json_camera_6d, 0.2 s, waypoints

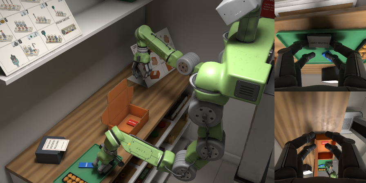R 24 -90 1694, -3 89 45, 87 25 -42, 24, tips 19 -20 147, 18 20 147, -18 20 147, -18 -20 147. L -166 348 1389, -30 63 72, -61 45 -65, 50, tips 19 30 146, 18 -36 146, -18 -21 144, -18 21 144. Base. Camera 1961, 0 -82 -57
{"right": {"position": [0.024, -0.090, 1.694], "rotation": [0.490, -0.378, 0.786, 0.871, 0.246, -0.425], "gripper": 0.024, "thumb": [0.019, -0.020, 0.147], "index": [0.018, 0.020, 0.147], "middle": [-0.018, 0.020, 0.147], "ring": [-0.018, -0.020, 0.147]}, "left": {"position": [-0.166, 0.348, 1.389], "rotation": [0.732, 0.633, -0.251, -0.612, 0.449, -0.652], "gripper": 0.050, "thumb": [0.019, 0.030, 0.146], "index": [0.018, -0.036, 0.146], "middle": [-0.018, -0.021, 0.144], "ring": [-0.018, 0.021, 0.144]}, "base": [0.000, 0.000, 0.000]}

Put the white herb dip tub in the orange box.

{"right": {"position": [0.024, -0.090, 1.694], "rotation": [0.490, -0.380, 0.785, 0.871, 0.241, -0.427], "gripper": 0.024, "thumb": [0.019, -0.020, 0.147], "index": [0.018, 0.020, 0.147], "middle": [-0.018, 0.019, 0.147], "ring": [-0.018, -0.021, 0.147]}, "left": {"position": [-0.166, 0.350, 1.390], "rotation": [0.733, 0.631, -0.253, -0.610, 0.445, -0.656], "gripper": 0.035, "thumb": [0.019, 0.026, 0.146], "index": [0.018, -0.028, 0.146], "middle": [-0.018, -0.023, 0.146], "ring": [-0.018, 0.023, 0.146]}, "base": [0.000, 0.000, 0.001]}
